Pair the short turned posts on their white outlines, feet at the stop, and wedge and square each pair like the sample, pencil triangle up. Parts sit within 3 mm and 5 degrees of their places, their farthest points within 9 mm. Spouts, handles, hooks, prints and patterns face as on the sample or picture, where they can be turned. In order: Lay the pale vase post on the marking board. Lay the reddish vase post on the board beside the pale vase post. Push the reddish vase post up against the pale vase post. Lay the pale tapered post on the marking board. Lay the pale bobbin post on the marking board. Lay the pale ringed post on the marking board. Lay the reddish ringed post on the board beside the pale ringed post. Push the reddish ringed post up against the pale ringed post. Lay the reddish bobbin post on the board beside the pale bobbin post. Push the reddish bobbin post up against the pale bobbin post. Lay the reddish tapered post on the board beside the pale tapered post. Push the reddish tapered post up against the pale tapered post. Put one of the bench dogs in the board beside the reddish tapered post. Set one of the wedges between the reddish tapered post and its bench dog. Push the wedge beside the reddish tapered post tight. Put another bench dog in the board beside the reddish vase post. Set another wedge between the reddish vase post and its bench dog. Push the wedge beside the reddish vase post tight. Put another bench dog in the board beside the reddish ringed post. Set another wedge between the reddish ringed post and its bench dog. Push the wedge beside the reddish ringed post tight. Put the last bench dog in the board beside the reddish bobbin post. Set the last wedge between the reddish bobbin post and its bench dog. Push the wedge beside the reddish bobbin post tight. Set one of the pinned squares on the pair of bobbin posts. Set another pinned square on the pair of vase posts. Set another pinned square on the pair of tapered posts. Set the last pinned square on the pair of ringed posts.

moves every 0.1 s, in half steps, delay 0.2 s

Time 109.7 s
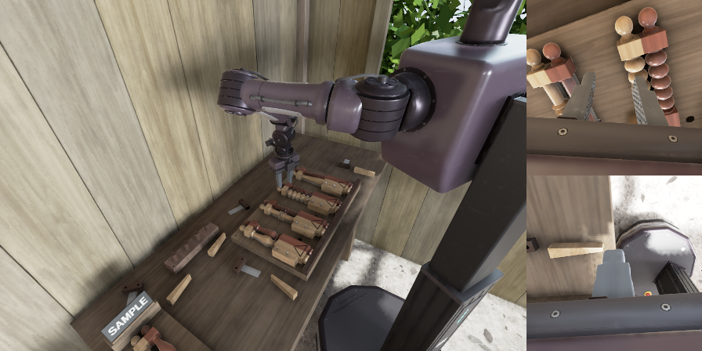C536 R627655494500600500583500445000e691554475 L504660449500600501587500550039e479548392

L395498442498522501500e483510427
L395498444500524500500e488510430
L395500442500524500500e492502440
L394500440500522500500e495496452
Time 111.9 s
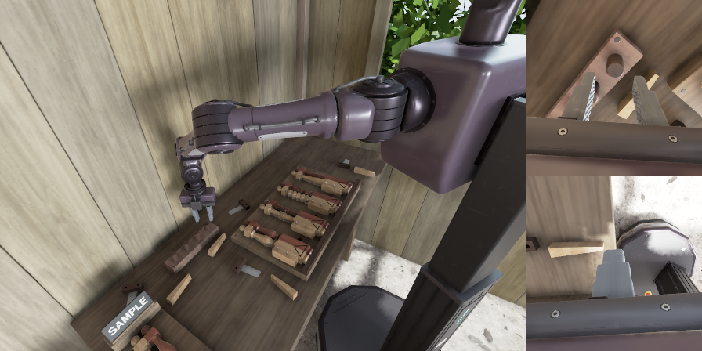C536 R627655494500600500583500445000e691554475 L435664412500600500600500502039e473553362

L504510499
L504524502
L503534500500502500500
L503538500
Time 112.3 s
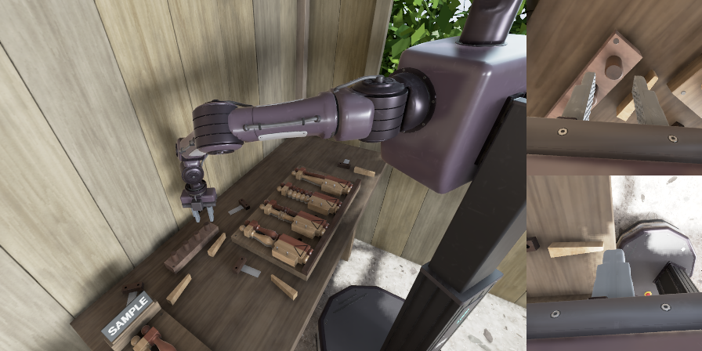C536 R627655494500600500583500445000e691554475 L436667413500600500600500502039e473554364

L503534500
L502524499
L503512498
L503502498
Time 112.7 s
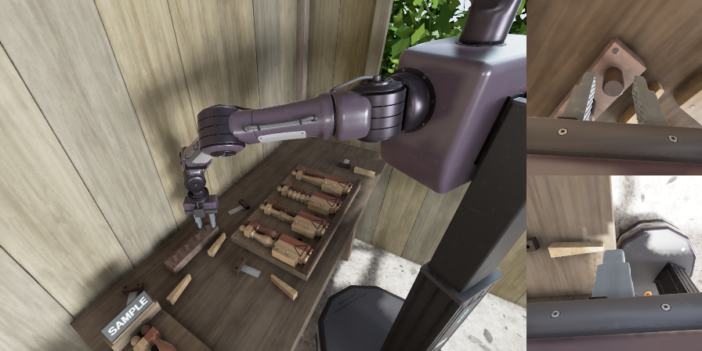C536 R627655494500600500583500445000e691554475 L436675413500600500600500501039e474557368

hold
L502498499500500500461
L502498499
hold
hold
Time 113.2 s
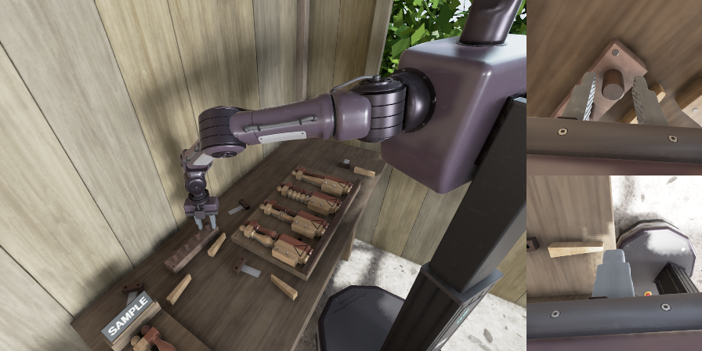C536 R627655494500600500583500445000e691554475 L436675413500600500600500501039e474558368

hold
hold
hold
hold
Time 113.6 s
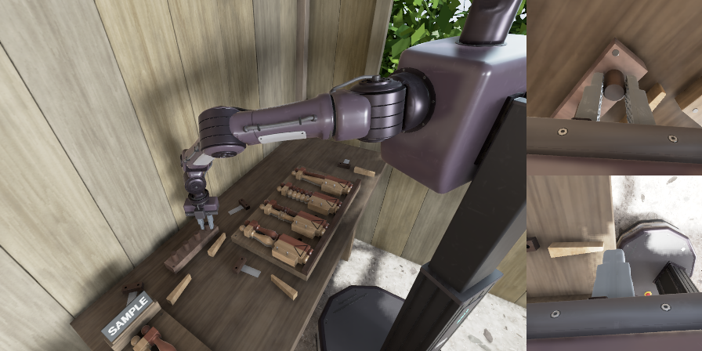C536 R627655494500600500583500445000e691554475 L436675413500600500600500501021e474558368

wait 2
L502482499
L502464499
L503446498
L506436498
